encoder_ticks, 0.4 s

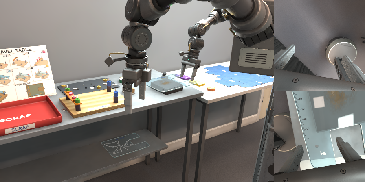R joints 85 69 -115 127 -51 -18 -97, 378 -353 932, 14 21 -97, 83 -55 0, 78. L joints -31 120 17 118 -62 14 134, 396 494 1102, 0 0 -100, 0 -100 0, 110. Torso joints 845. Base. Camera 116 1246 1453, 32 -87 -36, -94 -35 2
3013,2829,740,3489,1471,1847,947,78,1695,3413,2237,3396,1339,2208,3577,110,845,0,0,2048

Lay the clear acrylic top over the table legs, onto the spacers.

2995,2821,738,3481,1487,1835,940,78,1695,3413,2237,3396,1339,2208,3576,110,845,0,0,2048
